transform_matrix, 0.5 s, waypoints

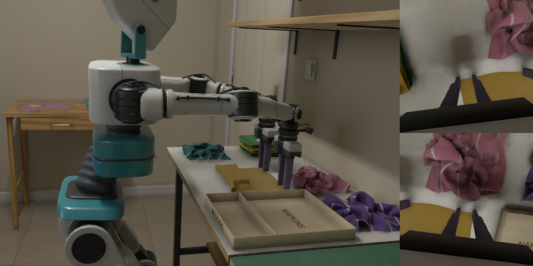R 599 -65 13, 1 0 -100, -1 -100 0, 36. L 603 134 13, 1 0 -100, -1 -100 0, 35. Base. Camera -30 -1318 513, 23 94 -23, 97 -23 5
right matrix: 1.000 -0.009 0.007 0.599 -0.009 -1.000 0.001 -0.065 0.007 -0.001 -1.000 0.013; gripper: 0.036
left matrix: 1.000 -0.014 0.007 0.603 -0.014 -1.000 -0.003 0.134 0.007 0.003 -1.000 0.013; gripper: 0.035
base: 0.000 0.000 0.000

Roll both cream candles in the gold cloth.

right matrix: 1.000 -0.008 0.003 0.600 -0.008 -1.000 -0.003 -0.061 0.003 0.003 -1.000 0.009; gripper: 0.020
left matrix: 1.000 -0.014 0.004 0.603 -0.014 -1.000 -0.008 0.131 0.004 0.008 -1.000 0.008; gripper: 0.020
